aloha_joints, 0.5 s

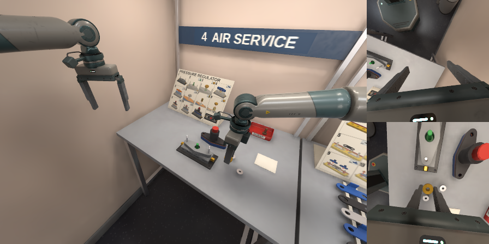R joints 104 38 -108 116 -85 77 18, 536 -169 917, 0 0 -100, 85 -53 0, 35. L joints 130 46 -122 93 117 -88 38, 611 343 1112, 0 0 -100, 0 100 0, 128. Torso joints 663. Base. Camera 143 7 1403, 80 5 -60, 7 -100 0
[2.275, 0.804, -2.136, 1.617, 2.035, -1.534, 0.668, 1.00, 1.808, 0.666, -1.887, 2.024, -1.475, 1.338, 0.310, 0.27, 0.663, 0.000, 0.000, 0.000]

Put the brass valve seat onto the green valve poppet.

[2.274, 0.805, -2.136, 1.616, 2.035, -1.533, 0.666, 1.00, 1.877, 0.566, -1.811, 1.927, -1.360, 1.412, 0.306, 0.19, 0.663, 0.000, 0.000, 0.000]
